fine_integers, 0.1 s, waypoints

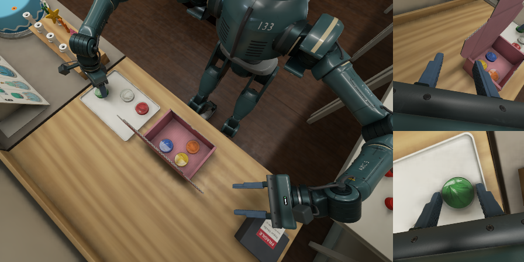R 533 -389 30, 26 -5 -96, -18 -98 0, 58. L 573 269 224, 52 -72 -46, -81 -59 -1, 50. Base. Camera 626 155 698, -27 -16 -95, -59 81 3
53304,-38922,2952,30782,-2784,4110,5752,57344,26939,22414,20913,-10745,12689,4967,0,0,0

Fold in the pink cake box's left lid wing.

53339,-38868,3070,30791,-2594,4136,4820,57330,26880,22379,20929,-10822,12603,4967,15,-2,-4
